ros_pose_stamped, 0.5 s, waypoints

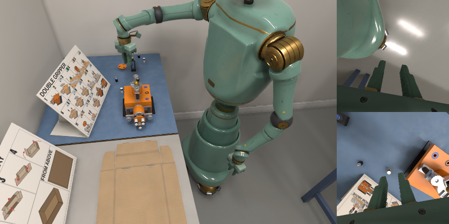R 499 -311 998, -1 1 -100, -49 87 1, 22. L 74 282 483, 0 0 -100, 2 100 0, 30. Base. Camera 729 688 1638, -31 -63 -71, -91 41 3
right_pose: {position: {x: 0.4990, y: -0.3107, z: 0.9977}, orientation: {x: 0.254, y: -0.967, z: -0.005, w: 0.004}}
right_gripper: {position: 0.0219}
left_pose: {position: {x: 0.0736, y: 0.2822, z: 0.4828}, orientation: {x: -0.008, y: -1.000, z: -0.001, w: 0.001}}
left_gripper: {position: 0.0295}
base: {forward: 0.0000, left: 0.0000, turn_left: 0.000}

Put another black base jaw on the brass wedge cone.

right_pose: {position: {x: 0.4854, y: -0.4570, z: 0.9562}, orientation: {x: 0.071, y: -0.997, z: -0.004, w: 0.002}}
right_gripper: {position: 0.0258}
left_pose: {position: {x: 0.0736, y: 0.2823, z: 0.4828}, orientation: {x: -0.008, y: -1.000, z: -0.001, w: 0.001}}
base: {forward: -0.0001, left: 0.0002, turn_left: 0.000}
